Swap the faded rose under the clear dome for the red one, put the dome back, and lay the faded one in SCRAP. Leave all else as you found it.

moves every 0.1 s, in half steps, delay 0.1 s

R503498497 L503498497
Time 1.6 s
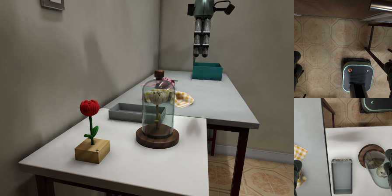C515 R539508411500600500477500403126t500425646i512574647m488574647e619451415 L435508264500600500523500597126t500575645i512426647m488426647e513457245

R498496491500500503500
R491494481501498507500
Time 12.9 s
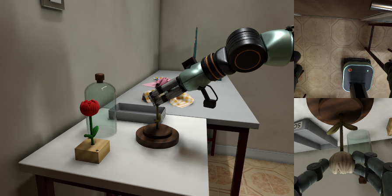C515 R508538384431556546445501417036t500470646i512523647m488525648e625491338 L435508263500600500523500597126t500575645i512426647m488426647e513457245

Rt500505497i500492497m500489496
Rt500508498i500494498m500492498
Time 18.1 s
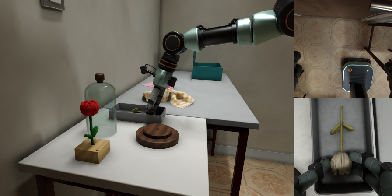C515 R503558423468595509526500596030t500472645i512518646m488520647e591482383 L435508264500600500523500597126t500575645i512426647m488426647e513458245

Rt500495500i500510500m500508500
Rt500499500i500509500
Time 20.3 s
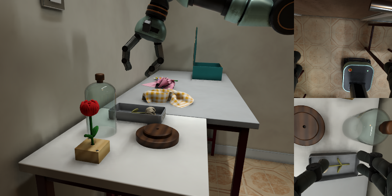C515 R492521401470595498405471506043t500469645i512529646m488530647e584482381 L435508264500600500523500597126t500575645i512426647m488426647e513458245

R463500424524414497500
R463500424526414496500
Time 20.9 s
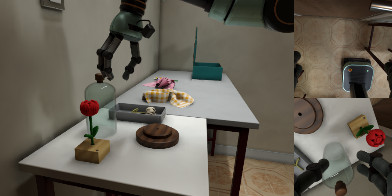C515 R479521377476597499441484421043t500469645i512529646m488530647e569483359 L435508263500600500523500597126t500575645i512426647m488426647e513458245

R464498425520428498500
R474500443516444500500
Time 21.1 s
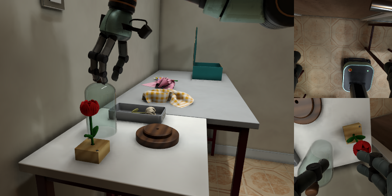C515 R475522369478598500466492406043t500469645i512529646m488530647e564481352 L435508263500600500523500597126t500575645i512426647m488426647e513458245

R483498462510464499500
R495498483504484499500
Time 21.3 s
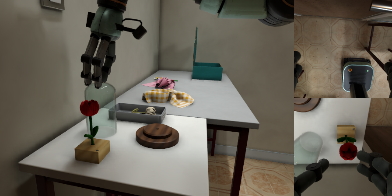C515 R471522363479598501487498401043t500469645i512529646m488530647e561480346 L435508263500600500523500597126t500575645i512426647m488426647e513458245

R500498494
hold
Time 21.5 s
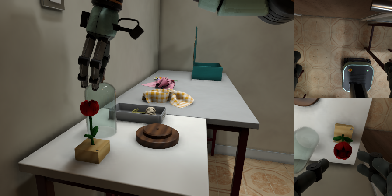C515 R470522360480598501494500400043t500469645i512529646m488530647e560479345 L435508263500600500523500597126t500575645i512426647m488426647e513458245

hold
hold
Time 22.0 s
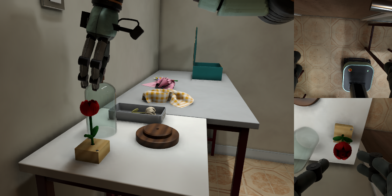C515 R470522361479598501494500400043t500469645i512529646m488530647e560479345 L435508263500600500523500597126t500575645i512426647m488426647e513458245

R494532502
R493544504i500502500
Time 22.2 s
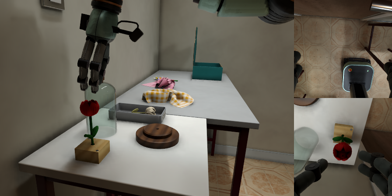C515 R470524361480598501494500400050t500466645i512533646m488533647e560479345 L435508263500600500523500597126t500575645i512426647m488426647e513458245

R491546502t500499500
R493542501m500501500
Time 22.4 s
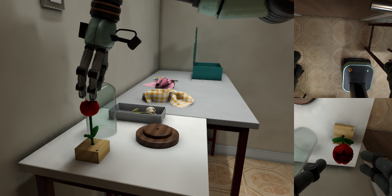C515 R469528361480598501494500400053t500465645i512535646m488534647e559479346 L435508263500600500523500597126t500575645i512426647m488426647e513458245

R494534500
R497524500
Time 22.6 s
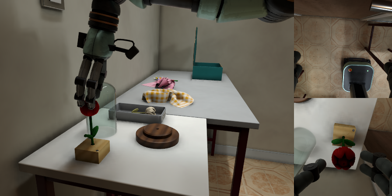C515 R468533361480598501494500400053t500464645i512535646m488534647e559478346 L435508263500600500523500597126t500575645i512426647m488426647e513458245

R500510500
hold
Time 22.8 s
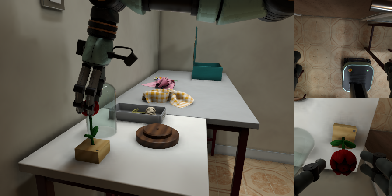C515 R467536361480598501494500400053t500464645i512535646m488535647e558478346 L435508263500600500523500597126t500575645i512426647m488426647e513458245

hold
hold
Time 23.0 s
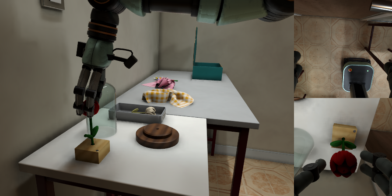C515 R467537361479598501494500400053t500464645i512535646m488535647e558478346 L435508263500600500523500597126t500575645i512426647m488426647e513458245

hold
Rt500504500i500496500m500496500
Rt500512500i500488500m500488500
Rm500488500
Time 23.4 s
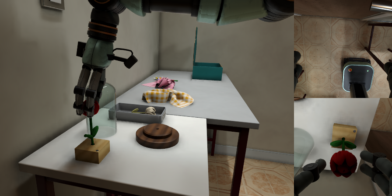C515 R467537361479598501494500400052t500465645i512534646m488534647e558478346 L435508263500600500523500597126t500575645i512426647m488426647e513458245

Rt500512500i500488500m500488500
Rt500501500i500495500m500499500
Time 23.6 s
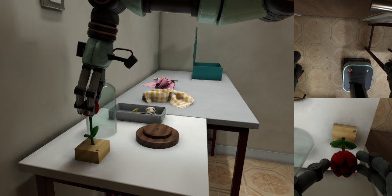C515 R467537361479598501494500400037t500472645i512527647m488527647e558478346 L435508263500600500523500597126t500575645i512426647m488426647e513458245

Rt500504499i500499499m500497499
R502496499t500506497i500498498m500496498
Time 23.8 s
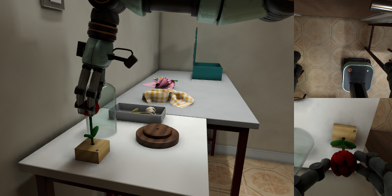C515 R467537361479598501494500400036t500473646i512525647m488526647e558478346 L435508263500600500523500597126t500575645i512426647m488426647e513458245

R502488499t500506498i500499499m500497499
R503474500t500507499i500496500m500495499
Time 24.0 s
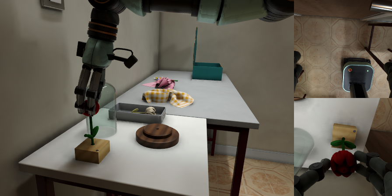C515 R467537361480598501494500400036t500473646i512525647m488526647e558478346 L435508263500600500523500597126t500575645i512426647m488426647e513458245

R503456500t500506499i500496500
R504442502i500495499m500494499
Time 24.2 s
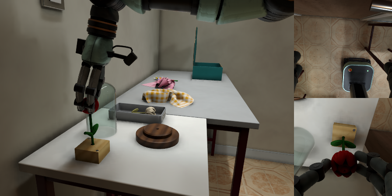C515 R467534361479598501494500400035t500474645i512526647m488526647e558478346 L435508263500600500523500597126t500575645i512426647m488426647e513458245

R516440510
R534448518
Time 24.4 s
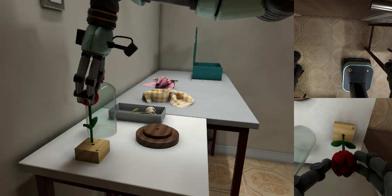C515 R467529361479598501494500400034t500474646i512525647m488526647e558478346 L435508263500600500523500597126t500575645i512426647m488426647e513458245

R556470531t500506498
R570488540
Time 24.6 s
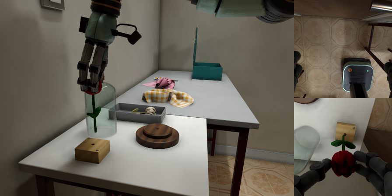C515 R470523363479598501494500400034t500474646i512524646m488525647e560479347 L435508263500600500523500597126t500575645i512426647m488426647e513458245

R576500545
R578502546
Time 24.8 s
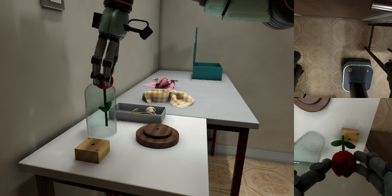C515 R477522367479598501494500400033t500475645i512524646m488525647e565483349 L435508263500600500523500597126t500575645i512426647m488426647e513458245

R576502545
R576502545
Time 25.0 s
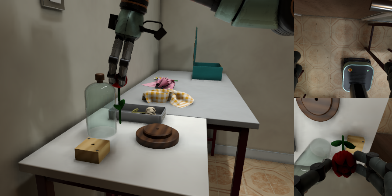C515 R485522371479598501494500400033t500475645i512524646m488525647e572486353 L435508263500600500523500597126t500575645i512426647m488426647e513458245

R575500543
R574502542
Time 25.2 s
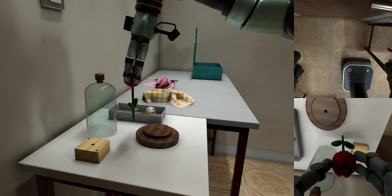C515 R493522376479598501494500400033t500475645i512524646m488525647e580488358 L435508263500600500523500597126t500575645i512426647m488426647e513458245

R565512538
R553524530
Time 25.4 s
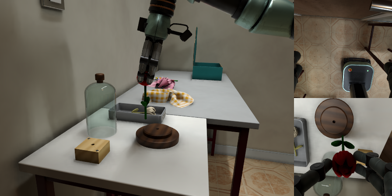C515 R501523381479598501494500400032t500475645i512524646m488525647e587489364 L435508263500600500523500597126t500575645i512426647m488426647e513458245

R534528518
R515524508
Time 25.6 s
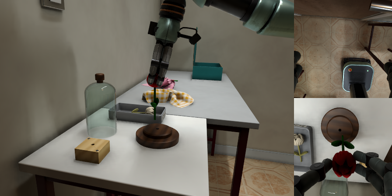C515 R506525384479598501494500400032t500475645i512524646m488525647e594489368 L435508264500600500523500597126t500575645i512426647m488426647e513458245

R504514502
hold
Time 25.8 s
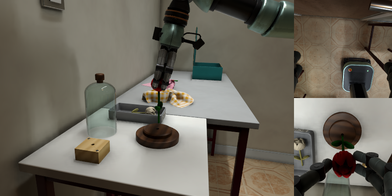C515 R508528385479598501494500400032t500475645i512524646m488525647e596489369 L435508264500600500523500597126t500575645i512426647m488426647e513457245

hold
hold
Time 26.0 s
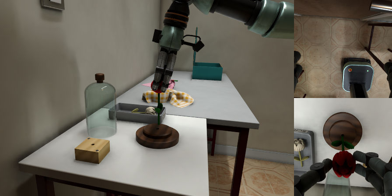C515 R508529385479598501494500400031t500476645i512523646m488525647e596489369 L435508263500600500523500597126t500575645i512426647m488426647e513457245

R502504499
R499510498
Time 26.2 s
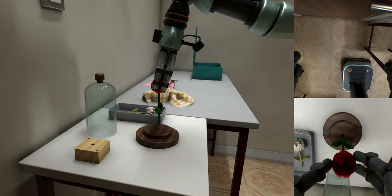C515 R508529385479598501494500400031t500476645i512523646m488525647e596489369 L435508263500600500523500597126t500575645i512426647m488426647e513458245

R499512498
R499512498
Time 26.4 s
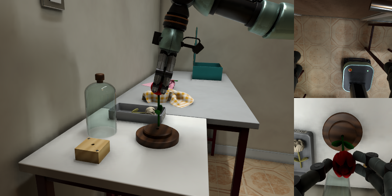C515 R508530385480598501494500400031t500476645i512523646m488524647e596489369 L435508264500600500523500597126t500575645i512426647m488426647e513458245

R502516499
R503522497
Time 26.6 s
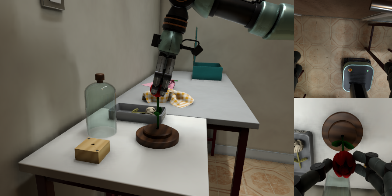C515 R507532385479598501494500400031t500476645i512523646m488524647e596489368 L435508263500600500523500597126t500575645i512426647m488426647e513458245

R503522497
R502518499
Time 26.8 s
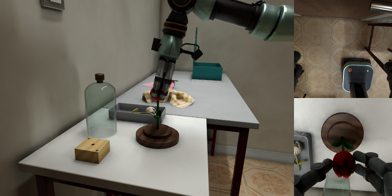C515 R507534385480598501494500400031t500476645i512523646m488524647e597490368 L435508264500600500523500597126t500575645i512426647m488426647e513458245

hold
Rm500495499
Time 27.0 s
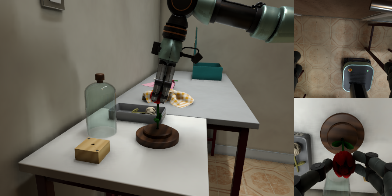C515 R508536385480598501494500400031t500476645i512523646m488524647e597490367 L435508264500600500523500597126t500575645i512426647m488426647e513458245

hold
hold
hold
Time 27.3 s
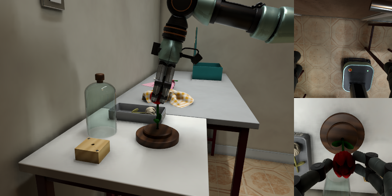C515 R507536385479598501494500400030t500476645i512523646m488524647e597490367 L435508264500600500523500597126t500575645i512426647m488426647e513458245

Rt500503500m500497499
Rt500501500i500499500m500499500
R502496499t500499500i500501500m500501500
